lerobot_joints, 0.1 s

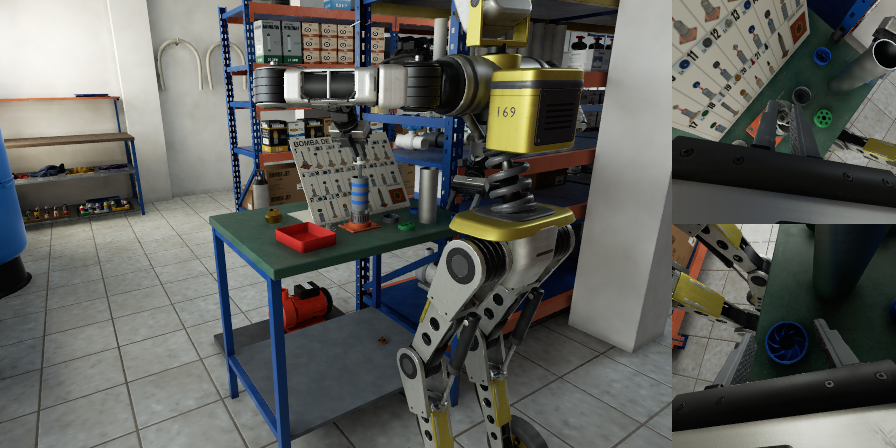R joints 37 66 -70 95 -64 62 -101, 319 -228 35, -22 67 -71, 95 31 0, 68. L joints 91 55 -99 119 -96 44 5, 443 90 232, 31 -55 -78, -87 -49 0, 15. Torso joints 435. Base. Camera -651 853 426, 81 -50 -30, -53 -85 -2
{"right_j1.pos": 36.9, "right_j2.pos": 65.6, "right_j3.pos": -70.2, "right_j4.pos": 95.0, "right_j5.pos": -63.6, "right_j6.pos": 62.3, "right_j7.pos": -101.3, "right_grip.pos": 62, "left_j1.pos": 91.5, "left_j2.pos": 54.8, "left_j3.pos": -98.7, "left_j4.pos": 119.0, "left_j5.pos": -96.1, "left_j6.pos": 44.0, "left_j7.pos": 5.3, "left_grip.pos": 14, "t1.pos": 434.6, "forward.pos": 0.0, "left.pos": 0.0, "turn_left.pos": 0.0}

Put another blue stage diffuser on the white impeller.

{"right_j1.pos": 36.0, "right_j2.pos": 64.1, "right_j3.pos": -70.6, "right_j4.pos": 92.9, "right_j5.pos": -63.9, "right_j6.pos": 61.8, "right_j7.pos": -102.5, "right_grip.pos": 62, "left_j1.pos": 89.6, "left_j2.pos": 54.5, "left_j3.pos": -99.5, "left_j4.pos": 118.2, "left_j5.pos": -97.9, "left_j6.pos": 42.5, "left_j7.pos": 5.1, "left_grip.pos": 8, "t1.pos": 434.2, "forward.pos": 0.0, "left.pos": 0.0, "turn_left.pos": 0.0}
